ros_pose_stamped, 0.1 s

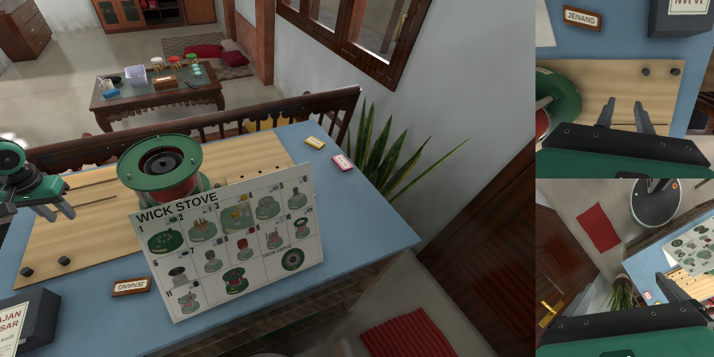R 389 -426 543, 0 0 -100, 0 100 0, 110. L 486 526 161, 1 0 -100, -18 98 0, 35. Base. Head 0 47. Camera 133 0 678, 68 0 -73, 0 -100 0
right_pose: {position: {x: 0.3892, y: -0.4255, z: 0.5434}, orientation: {x: 0.000, y: -1.000, z: 0.000, w: 0.001}}
right_gripper: {position: 0.1100}
left_pose: {position: {x: 0.4855, y: 0.5262, z: 0.1611}, orientation: {x: -0.091, y: 0.996, z: 0.001, w: 0.005}}
left_gripper: {position: 0.0348}
base: {forward: 0.0000, left: 0.0000, turn_left: 0.000}
head: {pan: 0.000, tilt: 0.819}

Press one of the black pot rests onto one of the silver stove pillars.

right_pose: {position: {x: 0.3895, y: -0.4255, z: 0.5434}, orientation: {x: 0.000, y: -1.000, z: 0.000, w: 0.001}}
left_pose: {position: {x: 0.4575, y: 0.5495, z: 0.1202}, orientation: {x: -0.126, y: 0.992, z: 0.001, w: 0.004}}
head: {pan: -0.002, tilt: 0.818}
